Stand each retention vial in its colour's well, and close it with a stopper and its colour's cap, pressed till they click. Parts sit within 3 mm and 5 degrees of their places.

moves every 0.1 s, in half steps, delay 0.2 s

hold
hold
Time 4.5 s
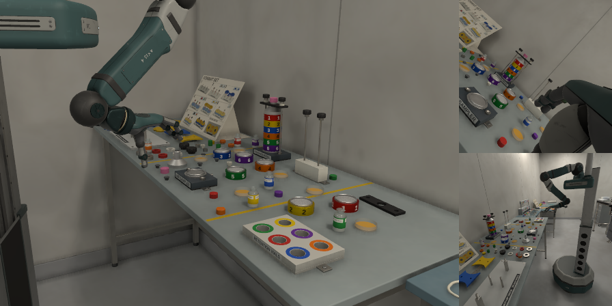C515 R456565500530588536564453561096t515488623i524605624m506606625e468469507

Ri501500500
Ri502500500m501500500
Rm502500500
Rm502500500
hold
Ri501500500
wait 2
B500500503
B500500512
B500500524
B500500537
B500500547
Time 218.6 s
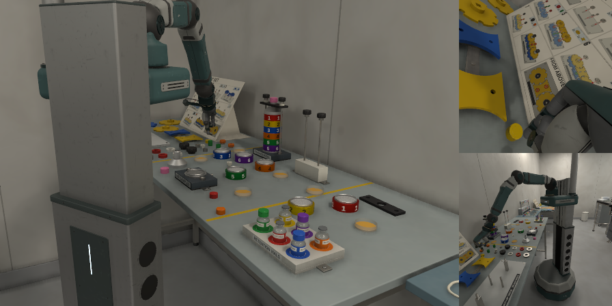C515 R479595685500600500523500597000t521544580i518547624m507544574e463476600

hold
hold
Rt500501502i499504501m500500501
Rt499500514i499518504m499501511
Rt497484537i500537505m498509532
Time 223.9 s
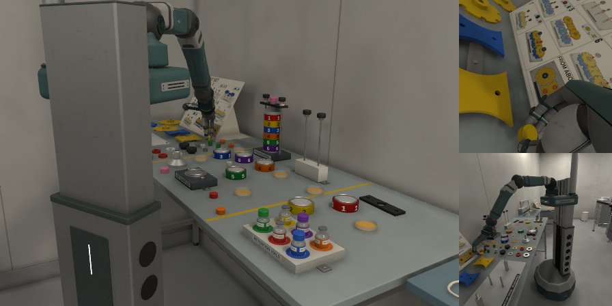C515 R479596688500600501523499597018t515530624i524563625m507563625e463477600

R530452406500510500500
R534478391498512502500
R536494389498512502500
R538502387498512500500
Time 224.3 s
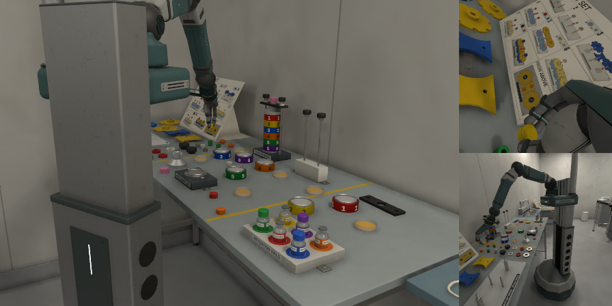C515 R484583673500600501527499596018t515530624i524563625m507563625e466457594

R538502387498514500500
R538500389498514500500
R540500389500516500500
R540502387500518500500
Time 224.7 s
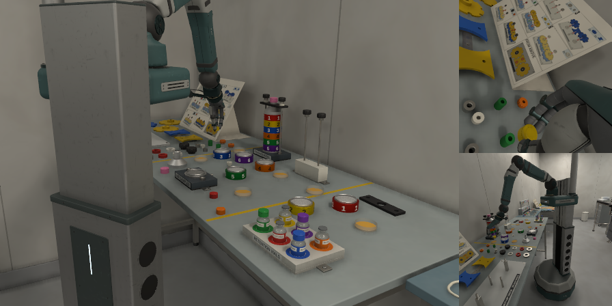C515 R491583650500600500536500593018t515530624i524563625m507563625e472449588

R538502387498518500500
R538500387498518500500
R540500387498520500500
R540500387498522500500
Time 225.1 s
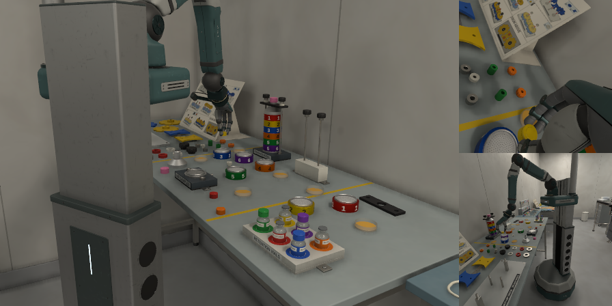C515 R498583627500600501547499588018t515530624i524563625m507563625e479444581

R540500387500524500500
R538502385500526500500
R540502385498528500500
R540500387498528500500
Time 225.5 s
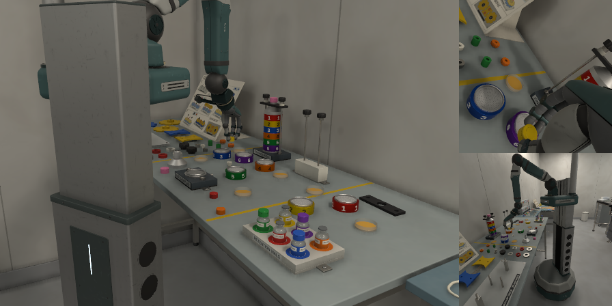C515 R505582605500600501561499579018t515530624i524563625m507563625e488442574

R540500387498530500500
R538500385500532500500
R538500383500534500500
R538500383500536500500
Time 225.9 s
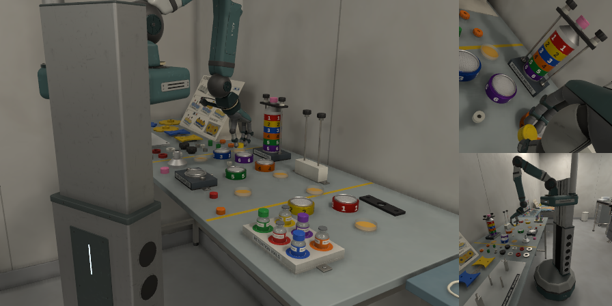C515 R513583582500600500576500565018t515530624i524563625m507563625e499442563

R538502383498538500500
R536502383498538500500
R534500383498538500500
R533500380498540500500
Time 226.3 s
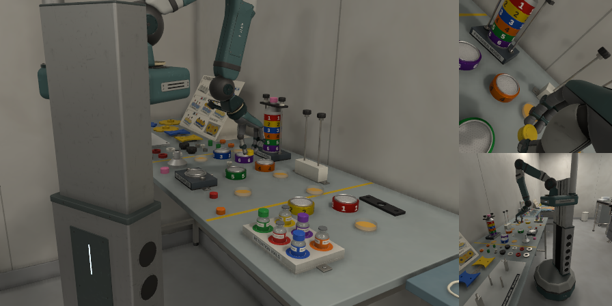C515 R519583562500600501589500546018t515530624i524563625m507563625e507443551

R531500380498540500500
R531500380498540500500
R529500380498540500500
R525500378498540498500
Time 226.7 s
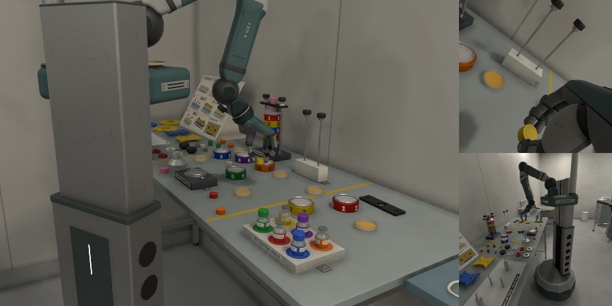C515 R526583536500600500599500517018t515530624i524563625m507563625e515443527

R523500378498540498500
R519500377498538500500
R515500377498536500500
R513500377498536500500
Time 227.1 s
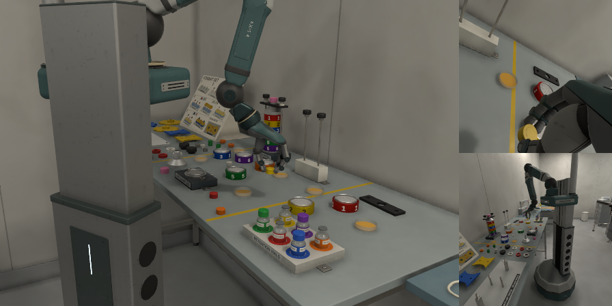C515 R530583512500600501599500489018t515530624i524563625m507563625e515443507

R511502378500536500500
R511504378500532500500
R508510386498528500500
R503518414498520500500
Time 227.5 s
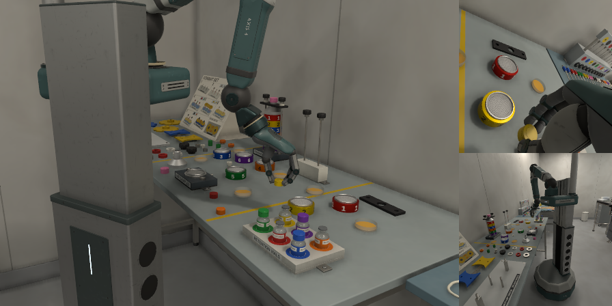C515 R533583488500600501593500464018t515530624i524563625m507563625e510442490

R501522444500514500500
R500514472
hold
hold
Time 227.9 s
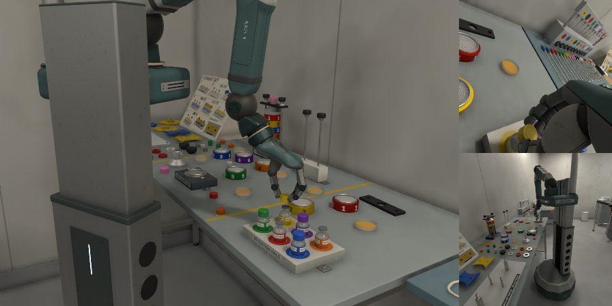C515 R534586474500600501588500452018t515530624i524563625m507563625e509445483

hold
hold
hold
R500508500
R500516500
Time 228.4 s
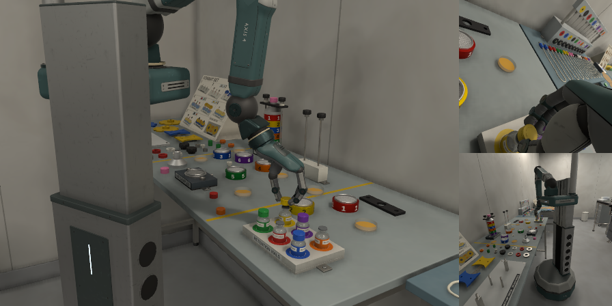C515 R534587472500600500588500452018t515530624i524563625m507563625e508446482

R500518500
R500516500t501508498i499495499m500496499
R500510500t500503500i500498500m500499500
Rt500499500i500501500m500501500
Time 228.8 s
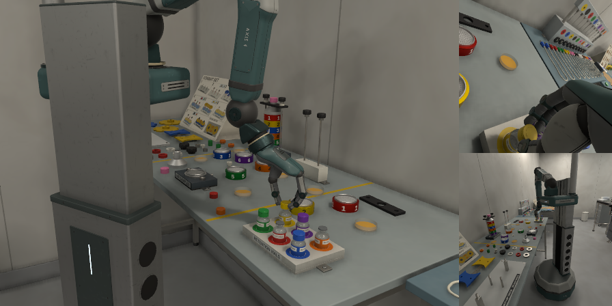C515 R534590472500600500588500452018t515530624i524563625m507563625e510449481

Rt500497500i500503500m500503500
Rt500496500i500504500m500504500
hold
Ri500503500m500502500
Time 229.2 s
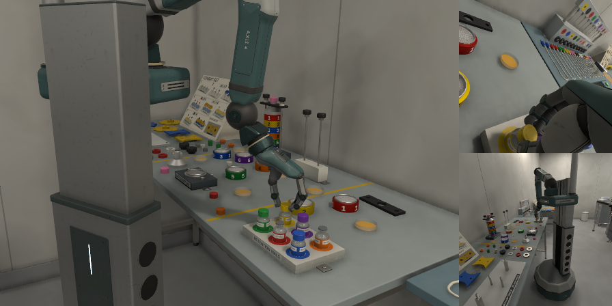C515 R534590472500600500588500452024t515527624i524566626m507566625e510450481

Rm500502500
hold
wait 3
R502482498
R506466497
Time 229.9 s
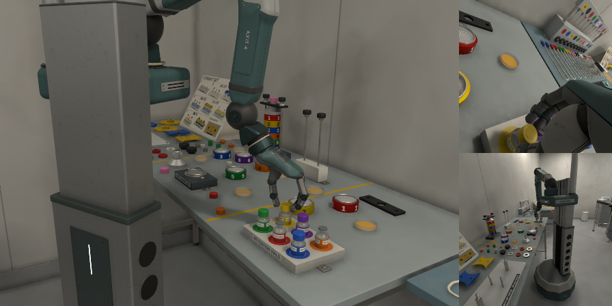C515 R534590472500600500588500452029t515525624i524568626m507569625e510450481

R519472488500500500500
R530492481
R526514482
R513526493
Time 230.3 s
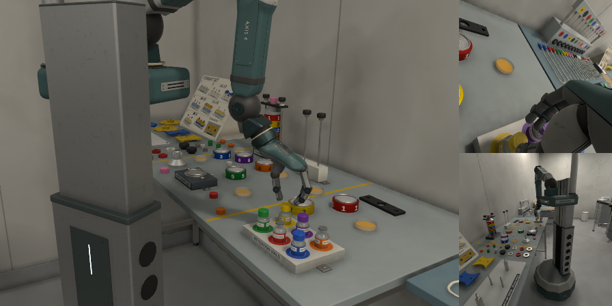C515 R537586470500600500588500452029t515525624i524568626m507569625e508445482

R502530498
R500534500
hold
R500534500t501501501
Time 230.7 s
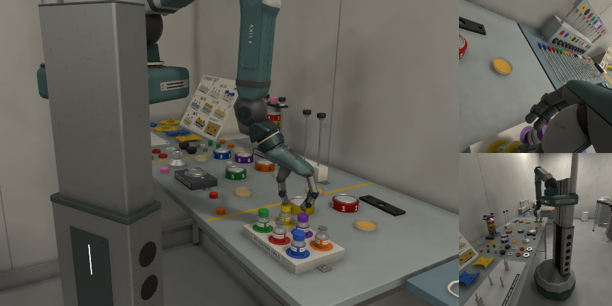C515 R539588469500600500587500452030t514524624i524568626m507569625e509447481

hold
hold
Rt502501501
R500526498t503500502
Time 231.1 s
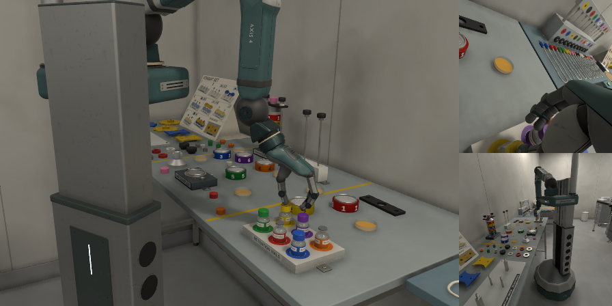C515 R539588469498600501587502452029t514525623i524568626m507569625e509447482

R500512498e513514491
R498494498e513496491
R498472500e509474493
R498452500e502458498
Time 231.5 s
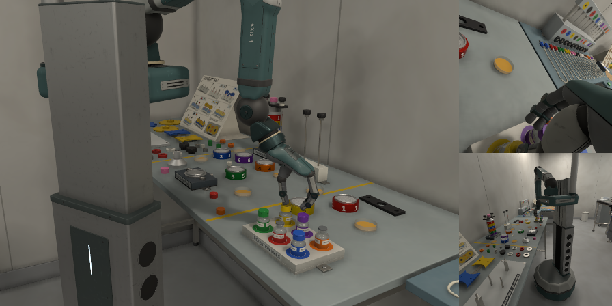C515 R539588469498600501588502452029t514525625i524568626m507569625e509447481

R498448500t499500499e500452500
R500450500e500452500
R500456500e500456500
R500458500e500458500
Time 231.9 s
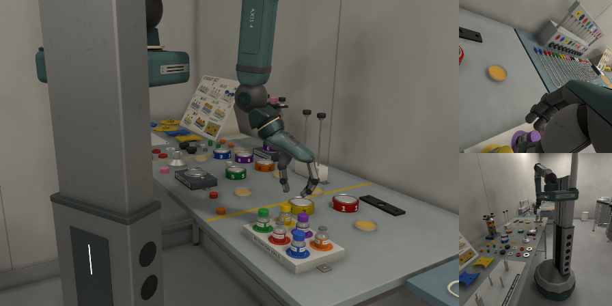C515 R539579469500600500588500452029t516525625i524568626m507569625e510439481

R498462500e502462498
R500456500e500456500
R500458500e500458500
R500460500e500460500
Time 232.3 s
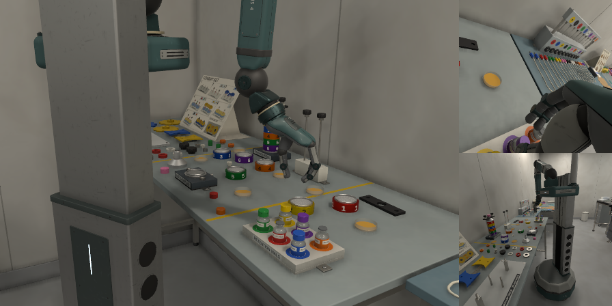C515 R539569469500600500587500452029t515525624i524568626m507569625e510428481

R500468500e504468496
R500480500e506480497
hold
hold
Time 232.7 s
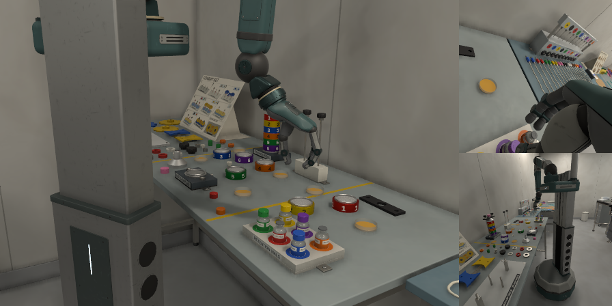C515 R539562469500600500587500452029t515525624i524568626m507569625e511421480

hold
hold
hold
R480508520500498500500
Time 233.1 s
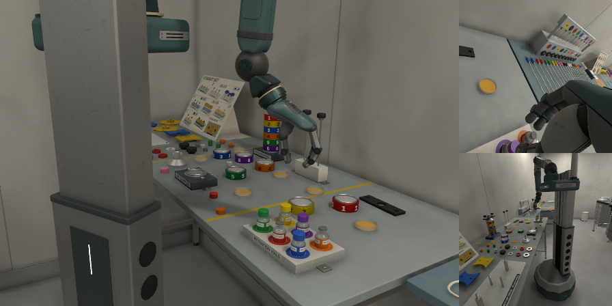C515 R539562469500600500588500452029t515525624i524568626m507569625e511421480

R460516543500494500500t500497500i500503500m500503500
R438524565500492500500
R429528578500490500500i500503500
R422532584500486500500t500499500
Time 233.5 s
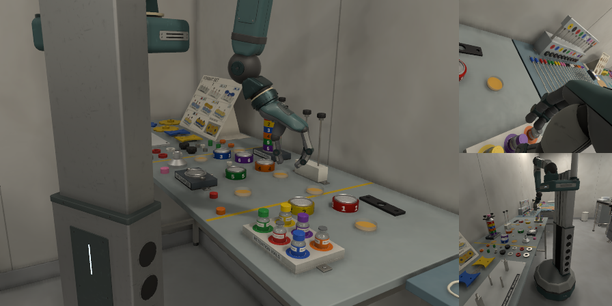C515 R533564475500600500589500454032t515523624i524570626m507570625e512423481

R424532584500484500500
R424532584500484500500
R424532584500482500500
R422532584500478500500
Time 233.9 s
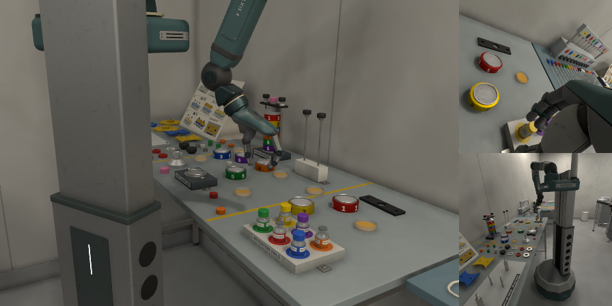C515 R516571493500600500593500464035t515522624i524572626m507572625e521438488

R422532584500474500500
R424532584500470500500
R424536584502466502500
R431548578502464502500
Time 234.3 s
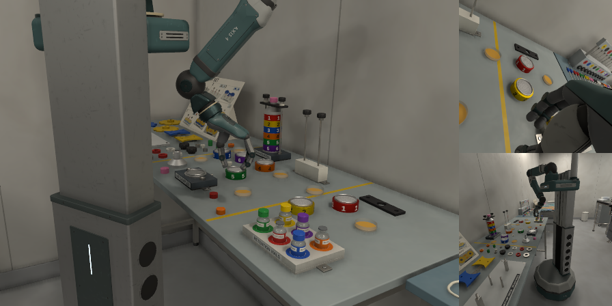C515 R500578510501600499598499482035t515522624i524572626m507572625e527458501

R440562567500464500500
R458566545500474500500
R478560524502484500500
R491538511
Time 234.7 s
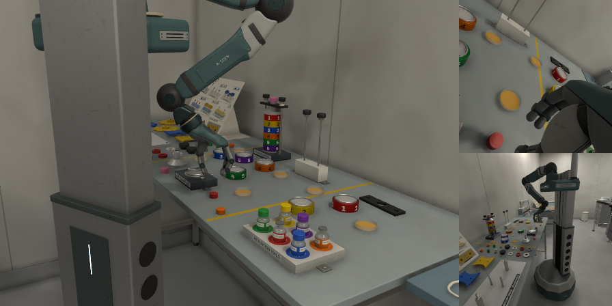C515 R488589523500600499600500505035t515522624i524572626m507572625e526479521

hold
R502500500500500500500
hold
R502502500t500501500i500499500
